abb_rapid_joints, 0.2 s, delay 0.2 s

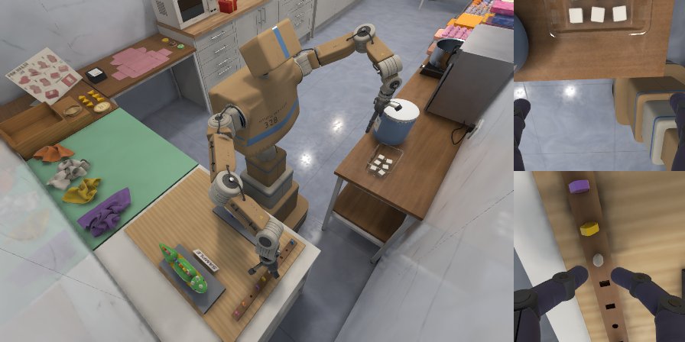R joints 95 47 -125 59 -64 19 -59, 432 -505 879, -1 0 -100, -96 26 1, 21, tips 0 -19 146, 0 19 147. L joints 123 38 -126 89 -76 25 -134, 431 358 1042, 0 0 -100, 0 -100 0, 126, tips 0 75 146, 0 -74 147. Torso joints 544. Base. Camera 643 -726 1915, -44 44 -79, 76 64 -7
T_ROB_R: MoveAbsJ [95.3,47.2,-124.9,59.3,-63.9,18.5,-59.4], vmax, fine, tool0;
T_ROB_R: g_MoveTo 20.6;
T_ROB_R: Set_thumb [0.0,-18.7,145.8];
T_ROB_R: Set_index [0.0,18.5,146.6];
T_ROB_L: MoveAbsJ [123.4,38.1,-126.4,88.7,-75.7,25.4,-134.4], vmax, fine, tool0;
T_ROB_L: g_MoveTo 126.1;
T_ROB_L: Set_thumb [0.0,74.6,146.0];
T_ROB_L: Set_index [0.0,-74.1,146.5];
Set_torso [544.0];
Set_base [0.0,0.0,0.0];

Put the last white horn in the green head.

T_ROB_R: MoveAbsJ [94.7,47.2,-124.9,59.3,-62.9,18.0,-59.1], vmax, fine, tool0;
T_ROB_R: g_MoveTo 20.7;
T_ROB_R: Set_index [0.0,19.4,146.9];
T_ROB_L: MoveAbsJ [123.4,38.1,-126.4,88.6,-75.7,25.5,-134.5], vmax, fine, tool0;
